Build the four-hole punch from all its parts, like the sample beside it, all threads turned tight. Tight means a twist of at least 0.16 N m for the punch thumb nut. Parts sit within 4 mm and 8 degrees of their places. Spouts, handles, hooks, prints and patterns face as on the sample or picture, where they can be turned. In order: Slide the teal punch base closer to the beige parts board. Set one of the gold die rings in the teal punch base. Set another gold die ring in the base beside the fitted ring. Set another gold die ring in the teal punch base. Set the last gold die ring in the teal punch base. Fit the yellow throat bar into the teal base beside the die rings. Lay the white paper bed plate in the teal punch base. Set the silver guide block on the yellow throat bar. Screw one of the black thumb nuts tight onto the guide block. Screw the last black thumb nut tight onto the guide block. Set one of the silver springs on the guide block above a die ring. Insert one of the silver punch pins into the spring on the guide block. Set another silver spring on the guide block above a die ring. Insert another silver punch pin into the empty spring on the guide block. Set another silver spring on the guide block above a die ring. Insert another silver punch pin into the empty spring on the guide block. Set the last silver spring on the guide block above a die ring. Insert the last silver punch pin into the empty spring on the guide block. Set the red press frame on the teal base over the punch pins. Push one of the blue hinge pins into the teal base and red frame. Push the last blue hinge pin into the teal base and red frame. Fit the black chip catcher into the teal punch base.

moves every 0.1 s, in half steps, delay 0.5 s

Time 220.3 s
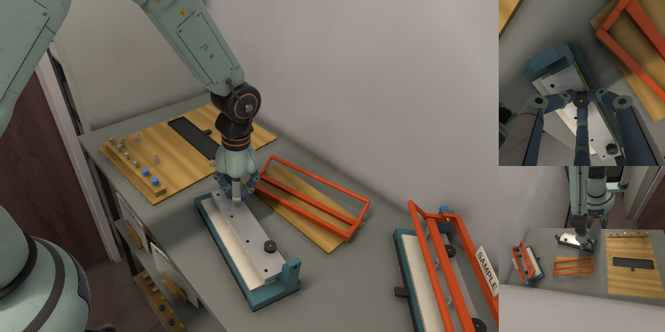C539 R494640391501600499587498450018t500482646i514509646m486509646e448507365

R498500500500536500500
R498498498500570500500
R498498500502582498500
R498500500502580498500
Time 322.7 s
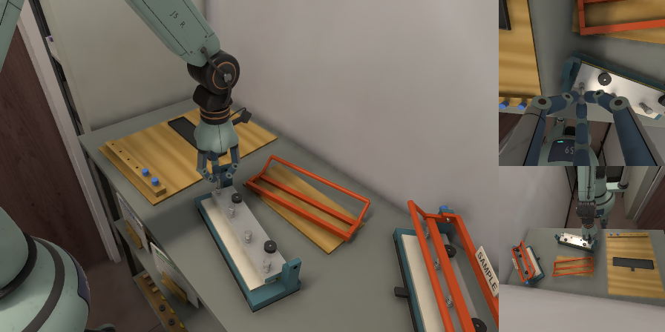C539 R482628396499600500528500404009t500487646i510506646m489506646e436499362

R500508500
hold
R500502500
hold
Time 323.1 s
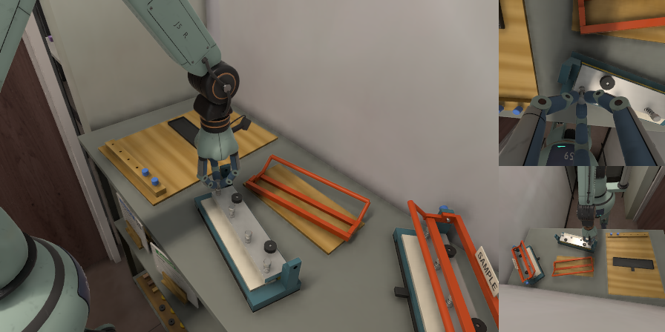C539 R482632396500600501528501404009t500487646i510506646m489506646e439501364

hold
hold
hold
hold
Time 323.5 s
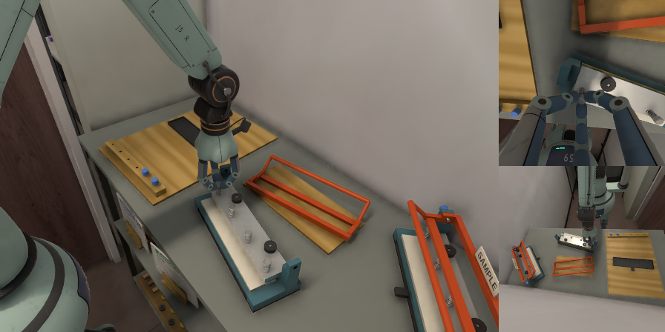C539 R482634396500600501528501404009t500487646i510506646m489506646e440501365

hold
hold
hold
hold
R500502500
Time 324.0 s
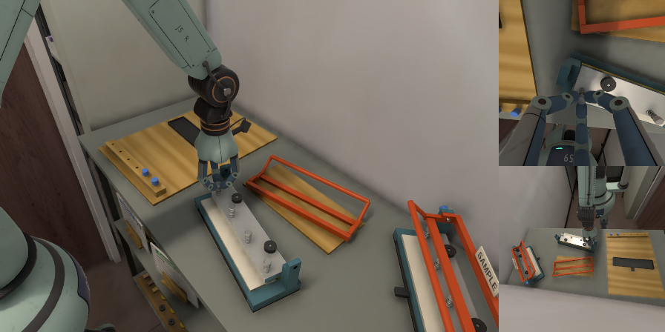C539 R482634396500600501528501404009t500487646i510506646m489506646e440501365

R500506500
R500508500
R500508500
hold
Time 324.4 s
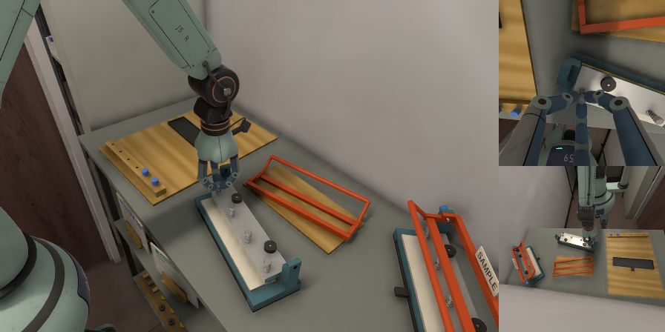C539 R482634396500600501528501404009t500487646i510506646m489506646e440501365

R500502500t500506497i493495496m508496495
Rt500502499i498498499m503498499
Rt500499500i501501500m499500500
Rt500497500i503502500m497501500
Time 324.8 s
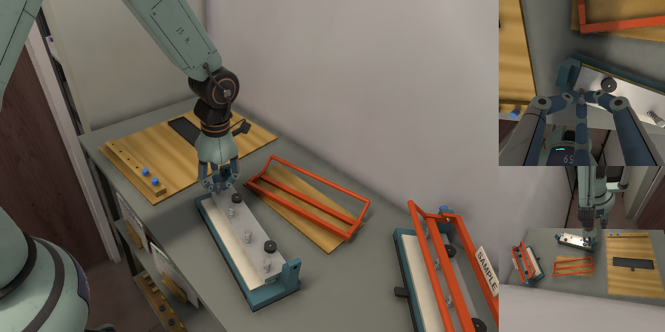C539 R482635396500600501528501404009t500487646i510506646m489506646e440502365

Rt500495500i504503500m496502500
hold
Rt500498500i503502500m496502500
Ri502501500m497502500
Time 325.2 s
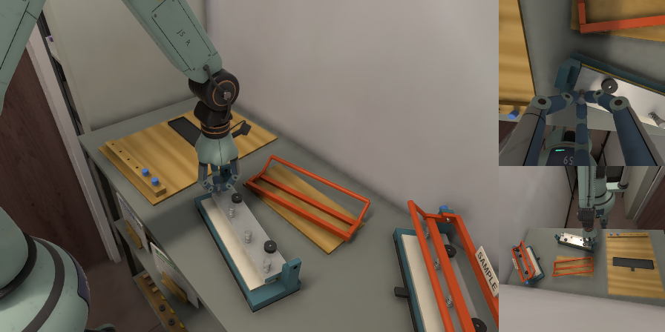C539 R482635396500600501528501404010t500486646i511506646m489506646e441502365

Rt500499500i502501500
Rm499501500
hold
hold
